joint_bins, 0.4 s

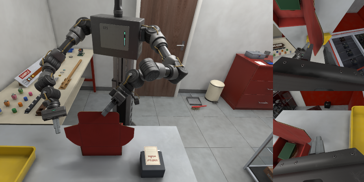R joints 53 22 -60 68 -30 -18 -123, 734 -87 197, 62 52 -59, 65 -76 0, 0. L joints 64 34 -52 90 -64 -19 42, 673 152 339, 49 -53 -69, 87 25 43, 36. Torso joints 919. Base. Camera 1167 384 809, -83 -15 -54, -23 97 7

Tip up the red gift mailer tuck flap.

128 128 128 128 128 128 128 0 99 137 124 159 186 88 79 83 128 128 128 128
